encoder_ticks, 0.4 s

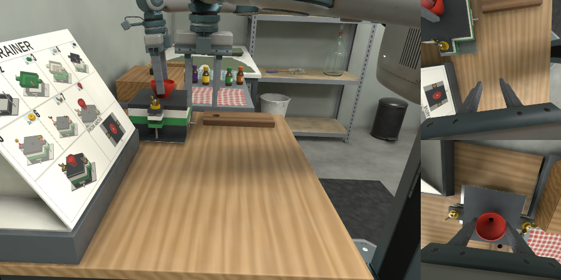R joints 89 26 -89 63 94 -93 37, 738 -190 139, -10 0 -100, -1 -100 0, 79. L joints 97 18 -96 95 96 -87 -13, 603 57 171, 1 0 -100, -100 -2 -1, 50. Torso joints 687. Base. Camera 583 792 406, 0 -91 -42, -100 -1 3
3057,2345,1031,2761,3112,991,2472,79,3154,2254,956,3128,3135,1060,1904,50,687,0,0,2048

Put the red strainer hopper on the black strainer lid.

3057,2344,1030,2761,3111,992,2473,104,3154,2253,956,3126,3136,1059,1903,50,686,0,0,2048
